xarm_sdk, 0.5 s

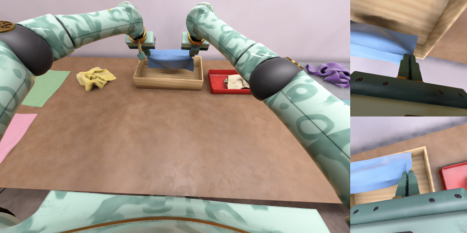R 754 -43 134, 53 2 -85, 2 -100 -2, 3. L 753 174 132, 53 -3 -85, 1 100 -3, 3. Base. Camera 169 4 481, 54 3 -84, 6 -100 0
right.set_servo_cartesian([754.2, -42.6, 134.1, -178.8, -32.3, 0.3])
right.set_gripper_position(21)
left.set_servo_cartesian([753.2, 174.2, 131.8, -177.9, 32.1, -179.6])
left.set_gripper_position(24)
base.move(0.0, 0.0, 0.0)

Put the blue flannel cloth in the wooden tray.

right.set_servo_cartesian([742.1, -44.9, 108.3, -179.5, -31.3, 0.2])
right.set_gripper_position(26)
left.set_servo_cartesian([740.8, 176.6, 106.6, -178.5, 30.6, -179.3])
left.set_gripper_position(27)
